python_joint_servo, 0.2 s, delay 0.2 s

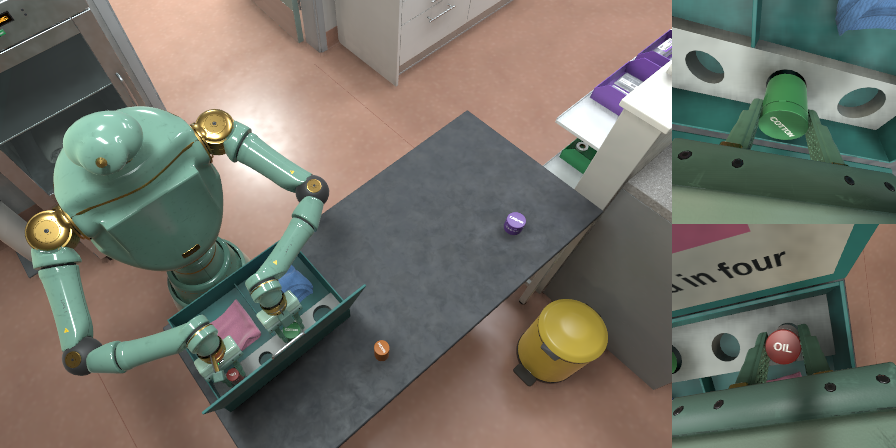R joints 68 26 -73 96 79 -106 -83, 544 -103 82, 35 -1 -94, 1 -100 1, 33. L joints 79 26 -87 95 82 -95 -79, 543 91 80, 35 0 -94, 0 100 0, 48. Torso joints 335. Base. Camera 1017 -4 1398, -43 27 -86, 63 78 -8
right.servo_j([1.189, 0.446, -1.272, 1.670, 1.384, -1.844, -1.442])
right.gripper.move(0.033)
left.servo_j([1.371, 0.446, -1.522, 1.654, 1.435, -1.658, -1.385])
left.gripper.move(0.048)
torso.move(0.335)
base.move(0.000, 0.000, 0.000)

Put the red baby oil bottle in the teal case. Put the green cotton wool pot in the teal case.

right.servo_j([1.180, 0.449, -1.274, 1.664, 1.370, -1.830, -1.453])
right.gripper.move(0.023)
left.servo_j([1.364, 0.443, -1.525, 1.648, 1.425, -1.650, -1.388])
left.gripper.move(0.039)
